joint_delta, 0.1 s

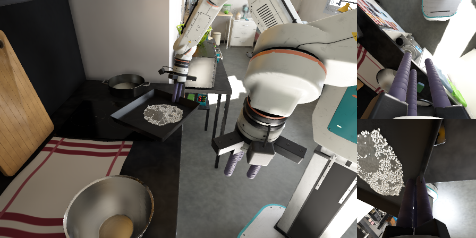R joints 155 26 -75 114 66 -56 -87, 254 -684 67, 28 8 -96, -21 -97 -14, 9. L joints 143 -10 42 76 20 -83 77, 545 -155 239, -15 -18 -97, -22 96 -14, 36. Torso joints 773. Camera 856 -11 570, -56 -60 -56, -74 67 3

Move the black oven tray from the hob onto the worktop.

R499491493516502472428492 L501502516544517559513500
